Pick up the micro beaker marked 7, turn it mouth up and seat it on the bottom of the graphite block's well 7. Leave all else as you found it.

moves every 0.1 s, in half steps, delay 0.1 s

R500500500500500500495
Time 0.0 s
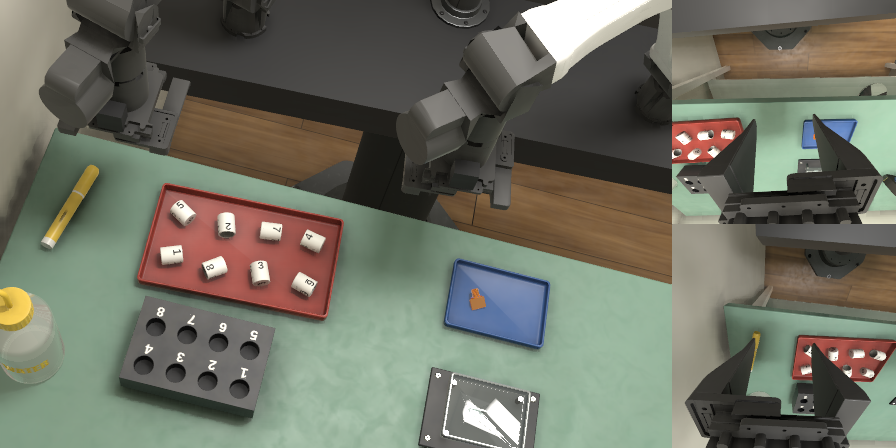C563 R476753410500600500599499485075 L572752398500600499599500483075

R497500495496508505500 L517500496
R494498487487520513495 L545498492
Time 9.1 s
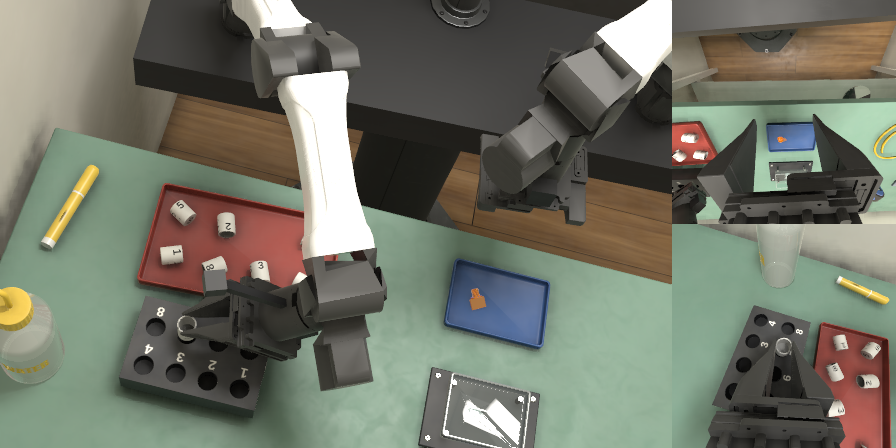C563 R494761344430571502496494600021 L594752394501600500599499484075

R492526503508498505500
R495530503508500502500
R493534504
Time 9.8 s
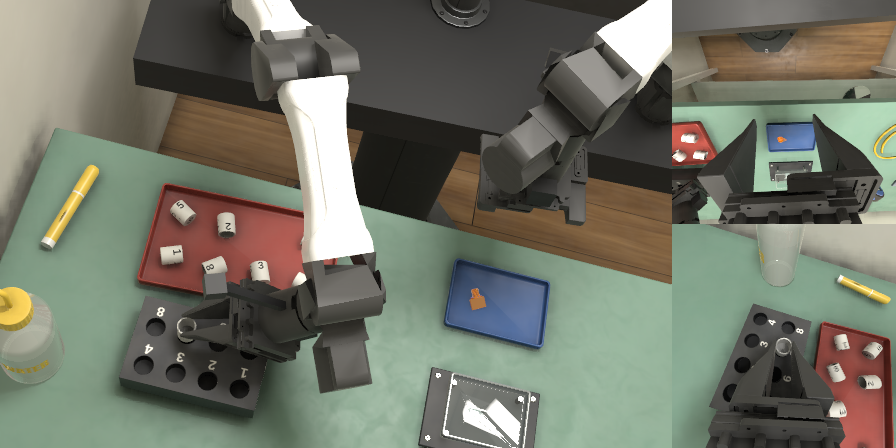C563 R493762344430571502496493600021 L594752394501600500599499484075

R493540504508500502500
R493544504509500503500
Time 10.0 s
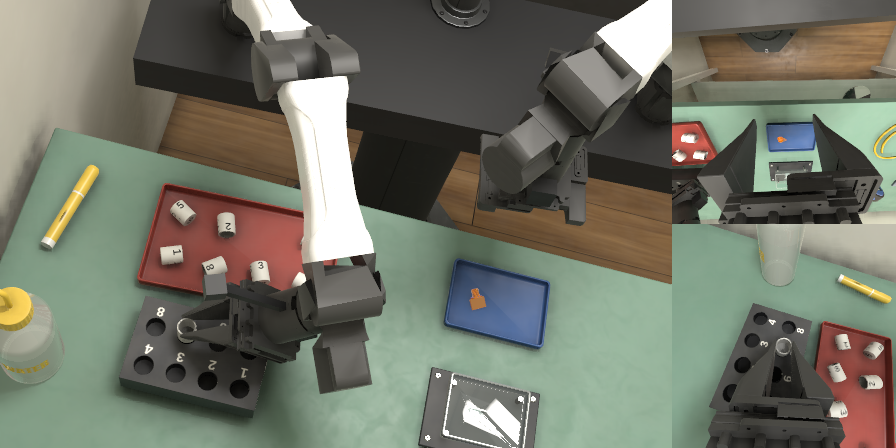C563 R494763344430571502496493600021 L594752394501600500599499484075

R492546505
R492550505511500502500
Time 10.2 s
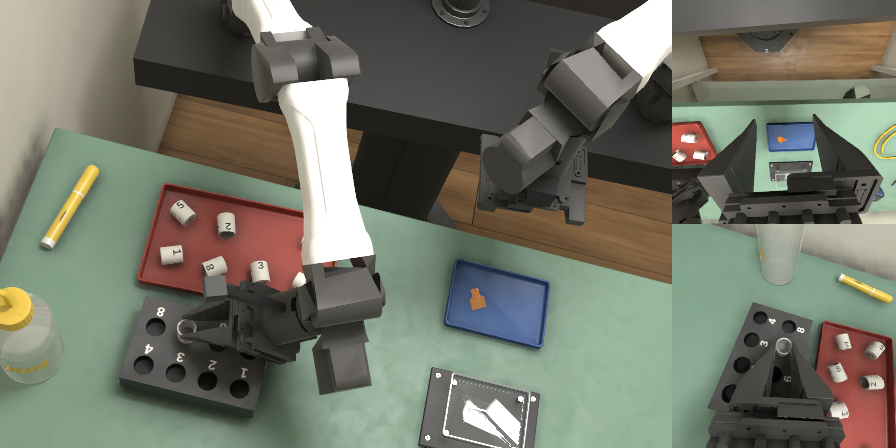C563 R494764344430571502496493600021 L594752394501600500599499484075

R493548507
R492544505508500502500
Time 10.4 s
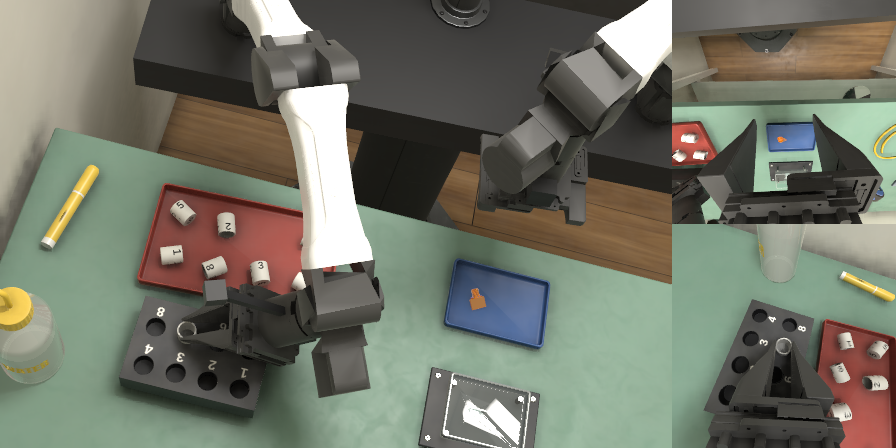C563 R494766344429571503496492600021 L594752394501600500599499484075

R492540505
hold
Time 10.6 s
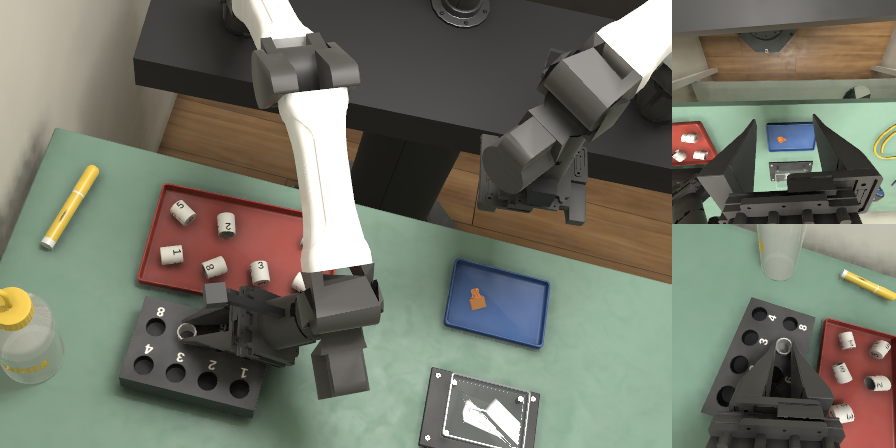C563 R494767343429571503496492600021 L594752394501600500599499484075

hold
R496522505503500501500
R499510503500500500516
R499508503
hold
